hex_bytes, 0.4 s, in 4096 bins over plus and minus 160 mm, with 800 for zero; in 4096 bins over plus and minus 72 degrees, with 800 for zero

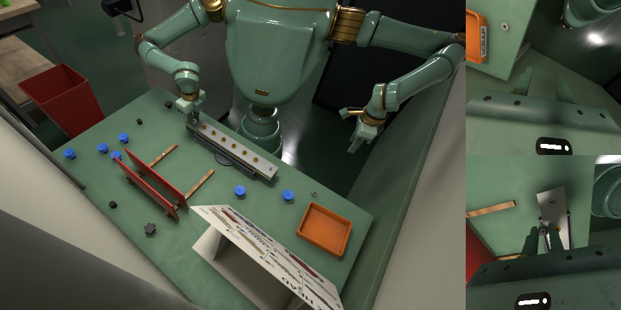R -143 680 659, -1 100 -1, 62 2 78, 21. L 434 627 503, 0 100 0, 39 0 92, 42. Base. Camera 1657, 2 81 58, 100 -2 0

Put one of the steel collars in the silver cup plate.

945908846800800800E738008047FF8008008009D5800800800
